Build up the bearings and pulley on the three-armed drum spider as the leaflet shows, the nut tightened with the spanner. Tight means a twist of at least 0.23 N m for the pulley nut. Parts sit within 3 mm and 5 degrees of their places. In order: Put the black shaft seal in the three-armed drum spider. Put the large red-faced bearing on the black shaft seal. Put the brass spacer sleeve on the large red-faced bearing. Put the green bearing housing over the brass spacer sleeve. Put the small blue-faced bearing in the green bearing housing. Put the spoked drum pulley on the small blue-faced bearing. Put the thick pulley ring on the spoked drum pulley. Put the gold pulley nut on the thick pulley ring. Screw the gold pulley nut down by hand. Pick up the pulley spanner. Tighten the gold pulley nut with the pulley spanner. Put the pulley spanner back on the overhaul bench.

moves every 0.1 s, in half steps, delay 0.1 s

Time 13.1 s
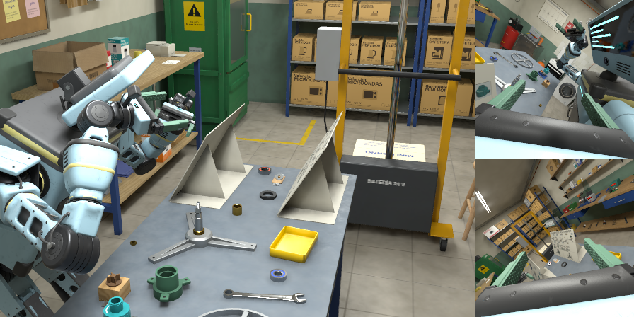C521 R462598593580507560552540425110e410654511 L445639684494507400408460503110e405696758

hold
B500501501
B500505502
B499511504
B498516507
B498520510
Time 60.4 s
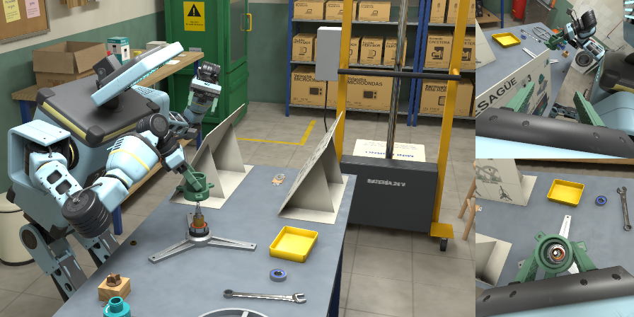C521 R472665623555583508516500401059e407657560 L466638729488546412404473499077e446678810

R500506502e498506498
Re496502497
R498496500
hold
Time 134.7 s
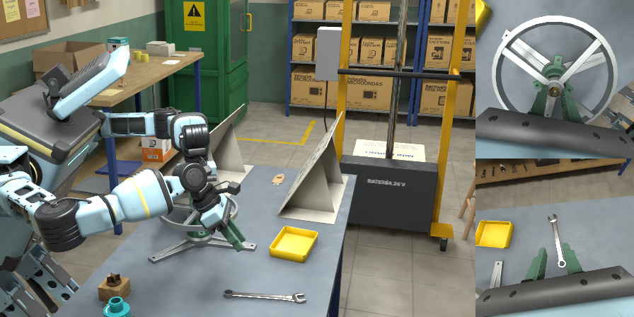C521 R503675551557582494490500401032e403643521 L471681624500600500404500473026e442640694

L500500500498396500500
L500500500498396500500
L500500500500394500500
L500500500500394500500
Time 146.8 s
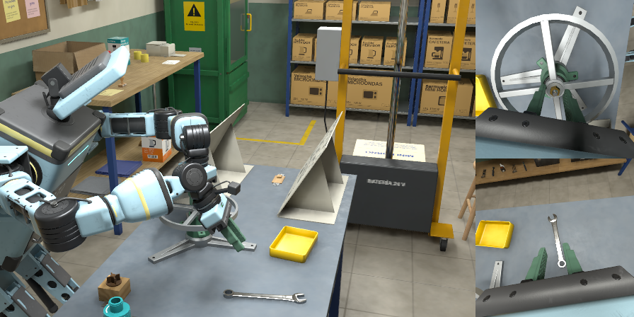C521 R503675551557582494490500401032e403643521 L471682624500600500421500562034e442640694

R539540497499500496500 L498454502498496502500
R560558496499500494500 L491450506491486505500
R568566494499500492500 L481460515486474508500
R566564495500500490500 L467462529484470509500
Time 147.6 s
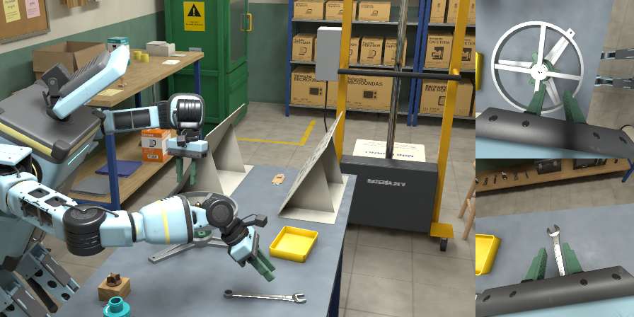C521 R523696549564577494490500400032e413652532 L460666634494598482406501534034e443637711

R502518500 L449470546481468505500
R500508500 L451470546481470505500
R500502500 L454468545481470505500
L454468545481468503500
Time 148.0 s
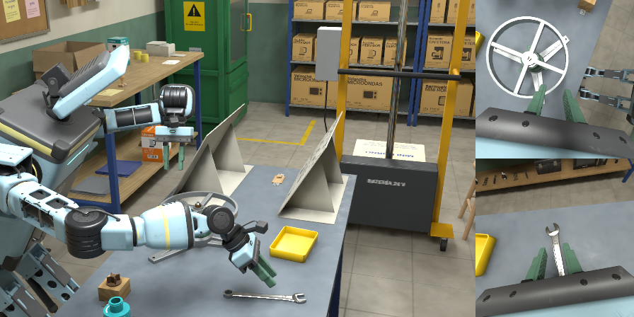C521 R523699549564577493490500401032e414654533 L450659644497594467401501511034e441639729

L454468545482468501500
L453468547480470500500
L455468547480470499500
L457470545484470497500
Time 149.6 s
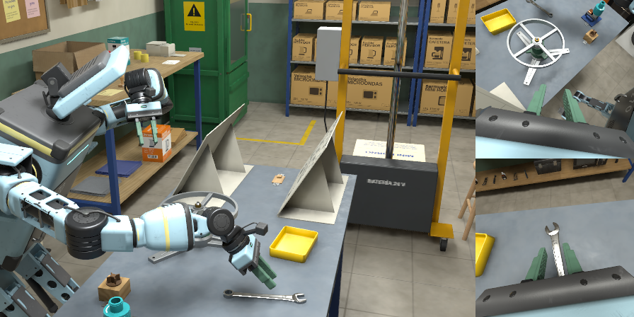C521 R523702549564577494490500400032e414655533 L430647665520582446406500466034e424638762

R504530501500498498500
R500524500
R498522498
R500518500
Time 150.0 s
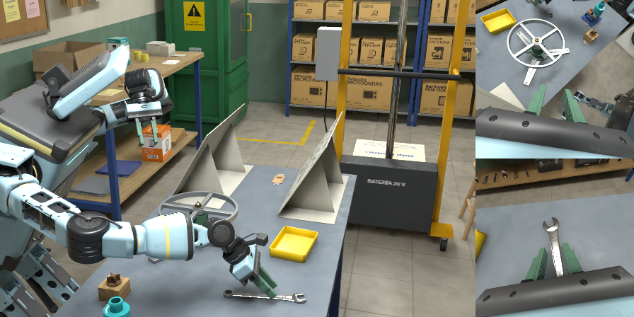C521 R524708549564576494491500400032e414658534 L430647665520582446406500466034e424638762

R502514502
R500508500
hold
hold
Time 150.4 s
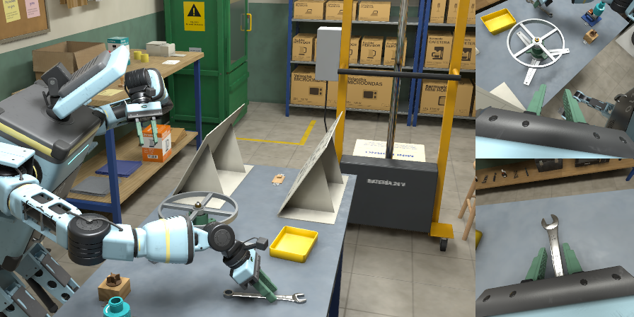C521 R524711549565576494491500400032e414660534 L430647665520582446406500466034e424638762

R500500500500500500475
hold
hold
hold
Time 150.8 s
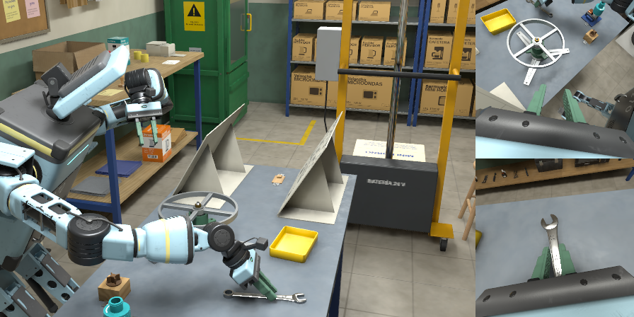C521 R524711549565576494491500400018e414660534 L430647665520582446406500466034e424638762

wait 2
R497482504500490500500
R494462509500478500500
R487446516500468500500
R477444526500464500500
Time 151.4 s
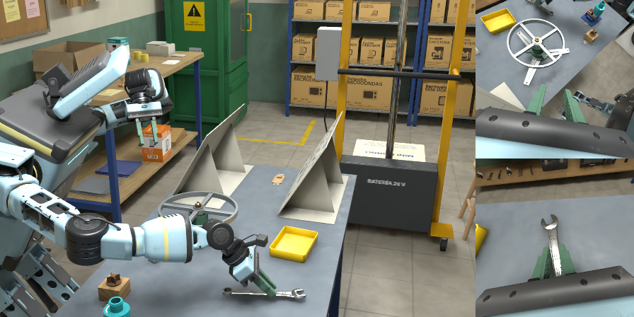C521 R523707550565576499499500400018e413658533 L430647665520582446406500466034e424638762

R467444535500462500500
R460452542500460500500e475476469
R458454543500460498500e477480472
R457458545500462500500
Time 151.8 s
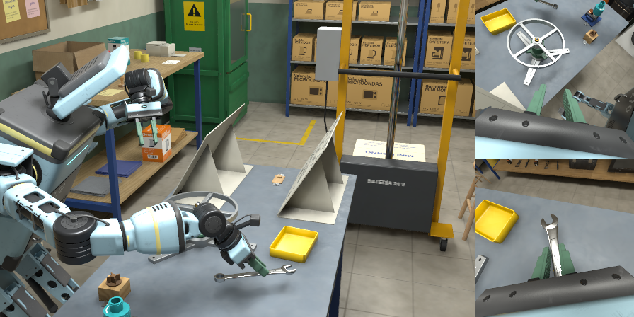C521 R517696557562576517527500404018e408654526 L430647665520582446406500466034e424638762

R457460547500462500500
R457462547500460500500
R459464548500460500500
R459466548500462500500
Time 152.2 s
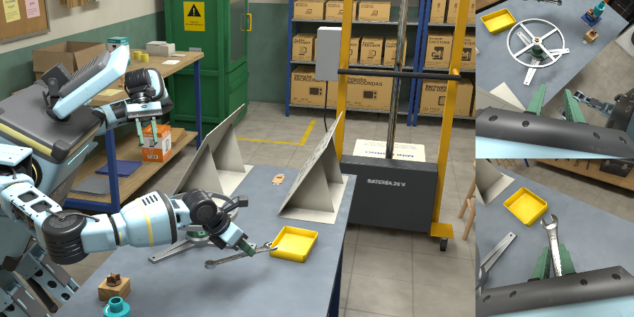C521 R508687567555576535554499416018e405652523 L430647665520582446406500466034e424638762

R459468548500462502500
R459472548500462502500
R461474548500460500500
R459476546500460500500
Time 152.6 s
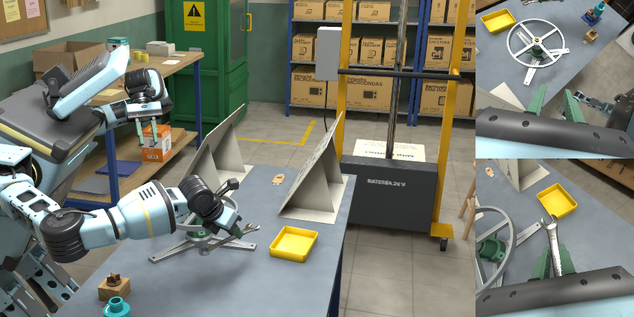C521 R499680578543576549576499435018e405651523 L430647665520582446406500466034e424638762

R457476545500462502500
R457478545500462502500
R456482543500462500500
R454484541500462500500
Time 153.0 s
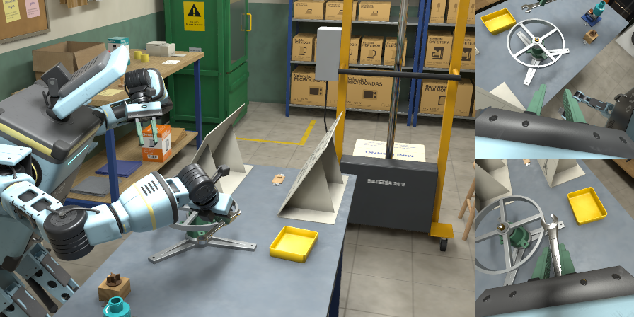C521 R490675588526577559591500460018e407650525 L430647665520582446406500466034e424638762

R455488539500462500500
R457490537500462500500
R462502530500464502500
R470512523500466502500
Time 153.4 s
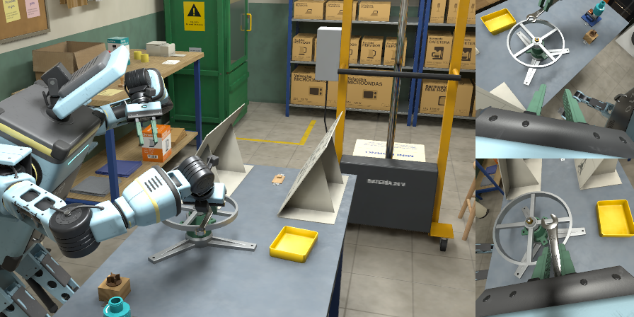C521 R480672596509576564599499487018e409650527 L430647665520582446406500466034e424638762

R479520513500474500500
R489524506500482500500
R495522503500488500500
R498514502500494500500
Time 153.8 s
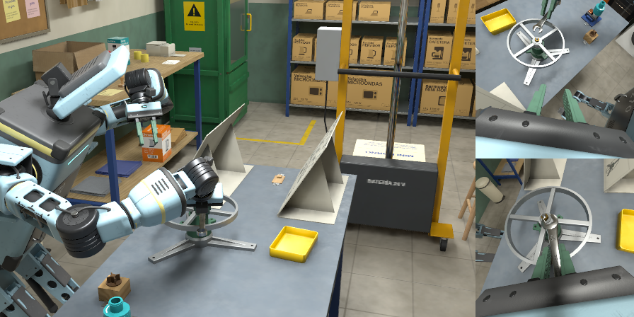C521 R476676600495577564600500508018e412652530 L430647665520582446406500466034e424638762

R498508500
R498502500500498500500
R500500500
hold
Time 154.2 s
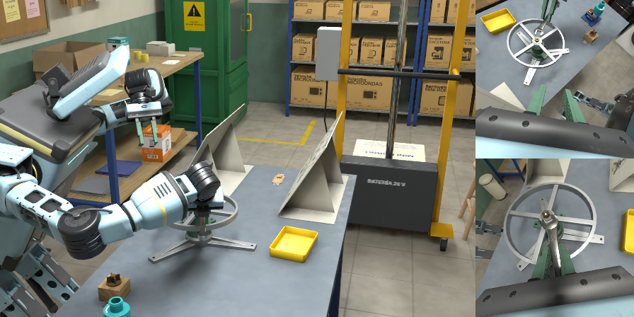C521 R475678600493576564599500511018e412653531 L430647665520582446406500466034e424638762

R500498500498500502500
R499496508495500507500
R499494516492500513500
R498492522489500518500
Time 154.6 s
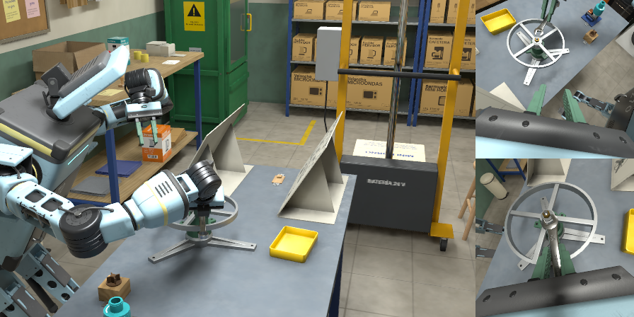C521 R475678601491577563599502511018e413653532 L430647665520582446406500466034e424638762

R498492524488500520500
R497494520489500516500
R498494512492500511500
R501500506
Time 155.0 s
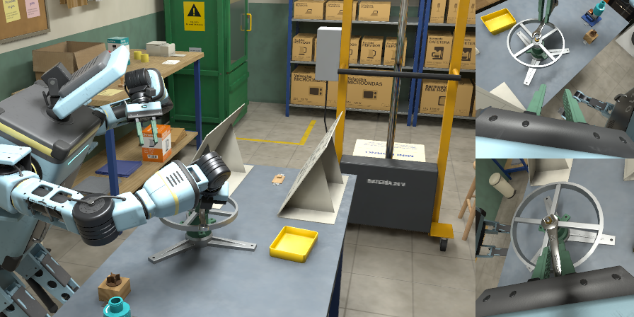C521 R475677605480580556598517511018e419649540 L430647665520582446406500466034e424638762

R502504502500500502500
R502508500
R500506500
R496504499500502500500e497496493
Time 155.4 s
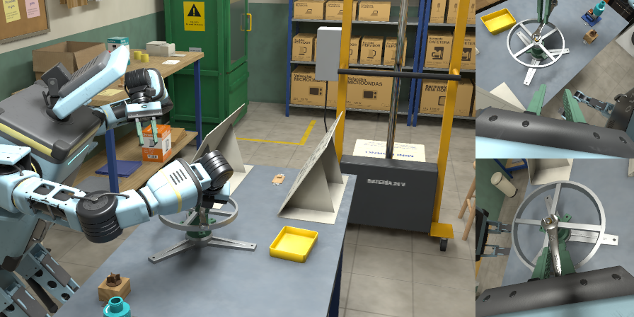C521 R475677606478580555598519511018e420649541 L430647665520582446406500466034e424638762

R494502497500502498500
R493502495504500489500
R494504497508500479500
R496504497510500475500
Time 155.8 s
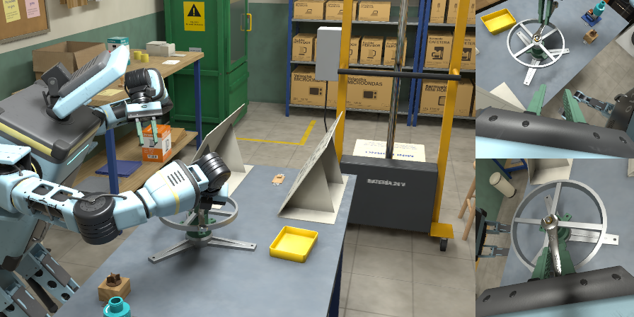C521 R474678606481580556598516510018e418649538 L430647665520582446406500466034e424638762

R496506499510498477500
R500506502506498487500
R500506502
R502502502
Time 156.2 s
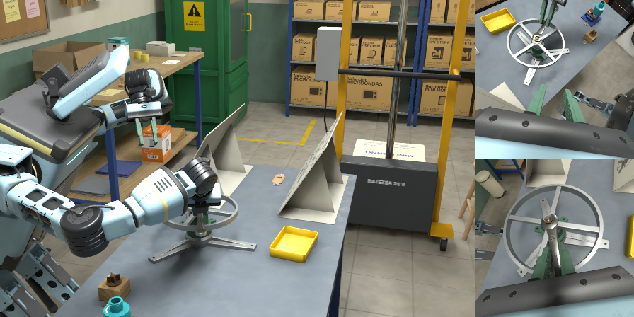C521 R473680606494579562599500511018e413653532 L430647665520582446406500466034e424638762

hold
hold
hold
R492498499500516498500
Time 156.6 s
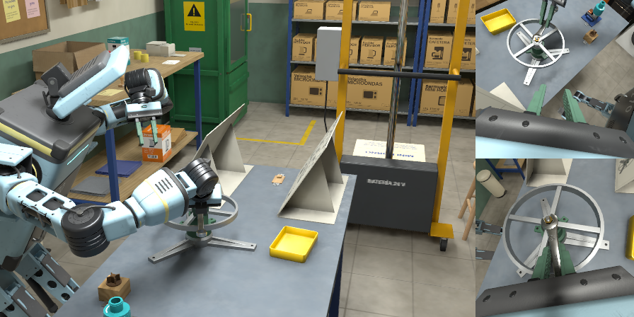C521 R473680606493579562599500511018e413653532 L430647665520582446406500466034e424638762

R482500499500530500500
R478500498500536500500
R478498500500534500500
R477498502502532500500
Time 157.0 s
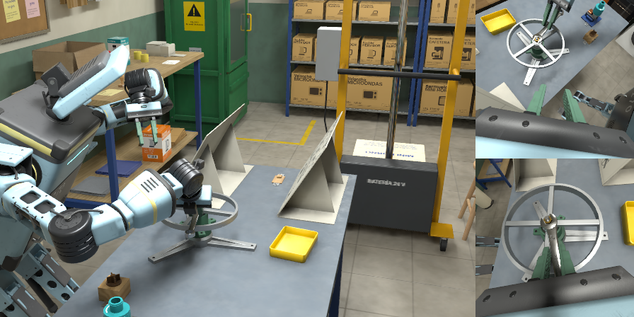C521 R470680606507579561599499490018e408653526 L430647665520582446406500466034e424638762

R477498504502532500500
R477498506502532500500
R479500506500532502500e479486480 L500500500
R478500508500532502500e484484485
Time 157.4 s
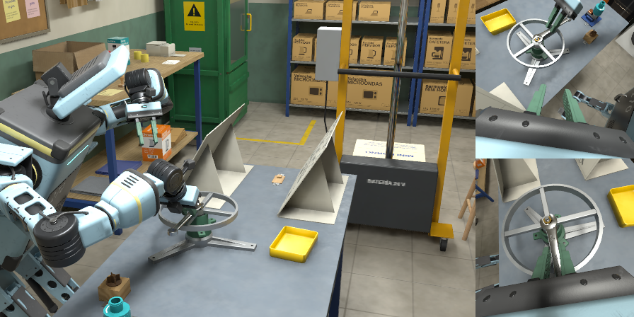C521 R466680607523578558593499464018e402652520 L430647665520582446406500466034e424638762

R478500508500532502500e490488490
R478500510502530500500e491492492
R479500513502530500500
R479498515502532502500
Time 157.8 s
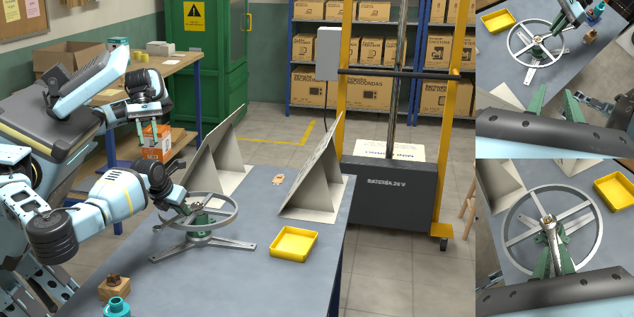C521 R462680608537578550581499442018e399649518 L430647665520582446406500466034e424638762

R479500515500532502500
R481500517500532502500
R483500517502530502500
R482500519502530502500
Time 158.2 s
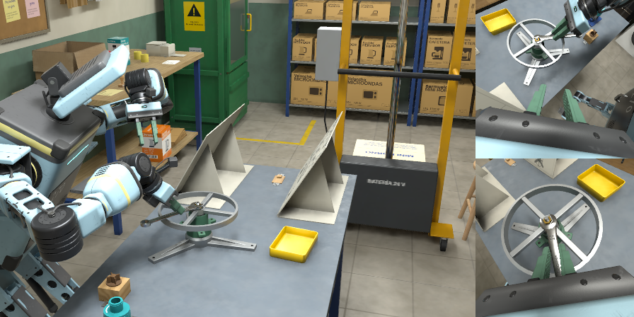C521 R458680611549578538563498422018e401648519 L430647665520582446406500466034e424638762

R484500520502532502500
R486500522502532502500e535490535
R486500522502532502500
R488500522502532500500
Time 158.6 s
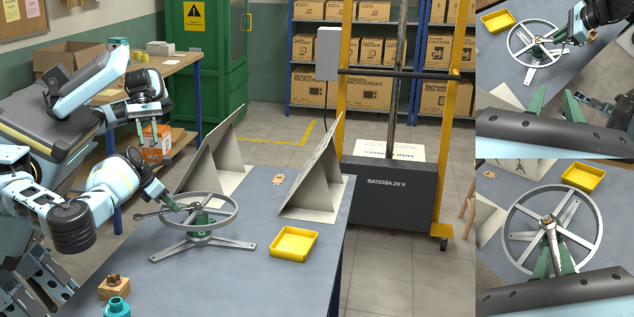C521 R455680615557578525541499409018e408647525 L430647665520582446406500466034e424638762

R490498525502532500500
R492498525502532502500
R492500525502532502500
R494500525502532500500
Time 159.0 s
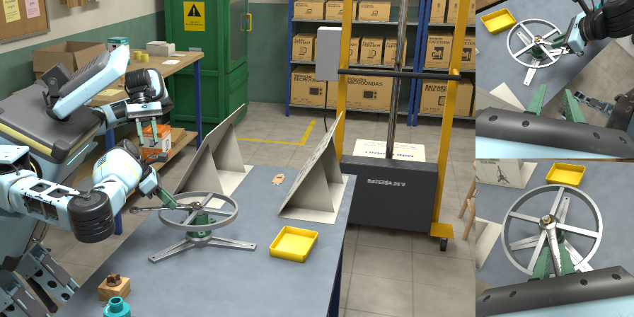C521 R454680619561578510517499401018e416645536 L430647665520582446406500466034e424638762

R495500526502530500500e531490556
R496500522502522502500e522484547
R497500516502514502500e513484531
R498500512502506500500
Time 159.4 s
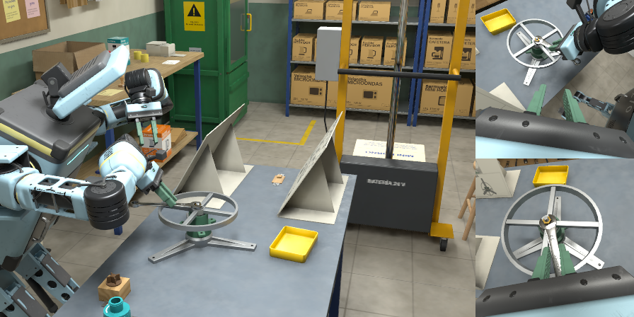C521 R453680623562578497496499400018e423643547 L430647665520582446406500466034e424638762

hold
hold
hold
R499498504500494500500
R500498502500492502500
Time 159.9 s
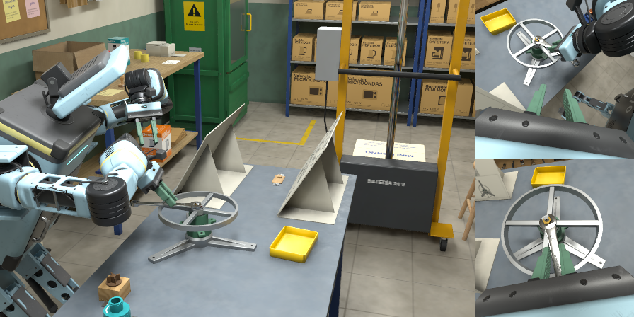C521 R453680623562578495494499400018e424642549 L430647665520582446406500466034e424638762

R500498500500492502500
R496500499500492500500
R484500497
R473496493
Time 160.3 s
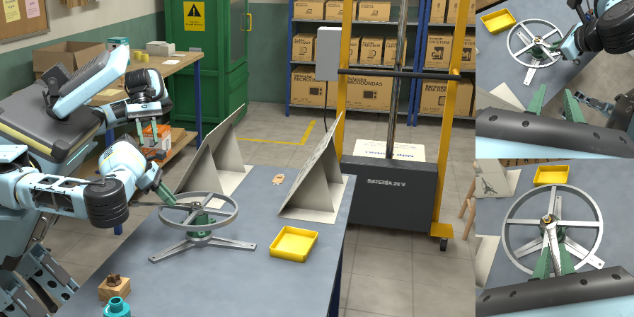C521 R453680622562578498498499400018e423642547 L430647665520582446406500466034e424638762

R471478493
R481460491e492458488
R515460470500500500500e477448468
R550468448500504500500e467470445
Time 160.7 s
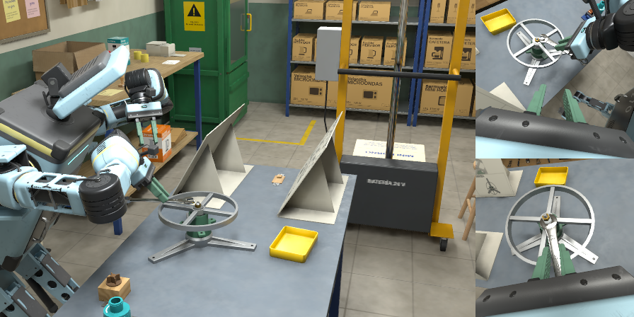C521 R448675620563578499499500400018e422638545 L430647665520582446406500466034e424638762

R573486432e462498438
R580506427500504500500
R580514427
R580512427500504498500
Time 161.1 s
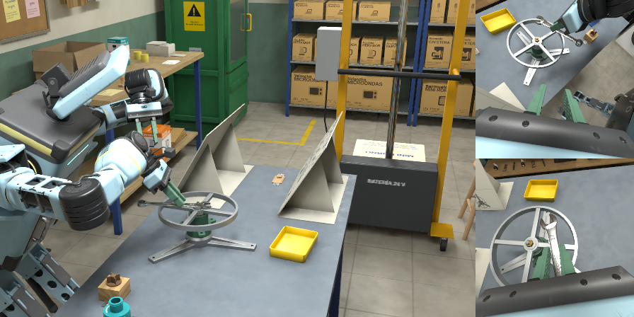C521 R464673606562578498496500400018e414636533 L430647665520582446406500466034e424638762

R582514425500504498500
R582514427500504498500
R580514427500504500500
R580512427498504500500
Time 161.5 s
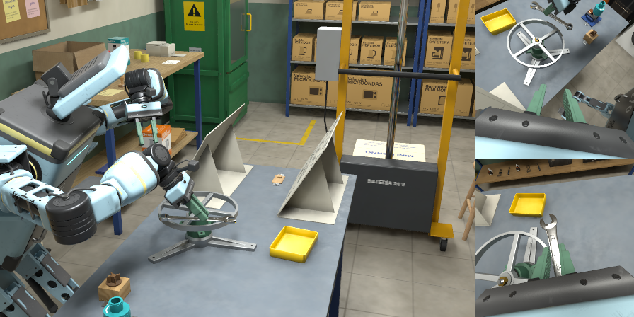C521 R481677589562578496493500400018e408641526 L430647665520582446406500466034e424638762

R582512427498504498500
R582512427500504498500
R582512427500504498500
R582514429
